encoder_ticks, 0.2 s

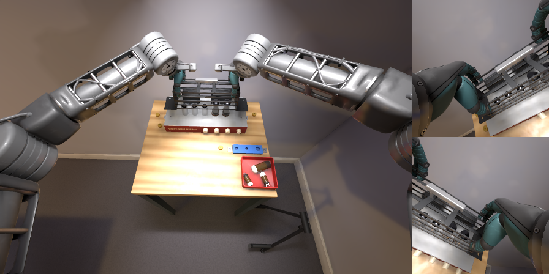R joints 107 21 -112 71 79 -58 59, 711 -95 211, 0 0 -100, 100 -2 0, 65, tips 15 7 124, 24 87 125, 7 86 125, -10 43 55. L joints 90 25 -85 72 61 -70 50, 713 106 212, -1 0 -100, -100 1 1, 65, tips 15 -6 124, 24 -87 125, 7 -86 125, -10 -43 56. Torso joints 400. Head 1 59. Camera 228 1 649, 51 1 -86, 2 -100 0
3265,2284,770,2861,2949,1393,2717,65,15,7,124,24,87,125,7,86,125,-10,43,55,3072,2332,1085,2867,2741,1248,2614,65,15,-6,124,24,-87,125,7,-86,125,-10,-43,56,400,2059,2720

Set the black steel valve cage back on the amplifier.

3234,2281,749,2865,2913,1428,2751,50,17,38,120,23,71,124,6,70,122,-10,43,56,3034,2336,1074,2874,2706,1285,2635,50,17,-35,121,23,-71,124,5,-72,123,-10,-43,56,402,2057,2719
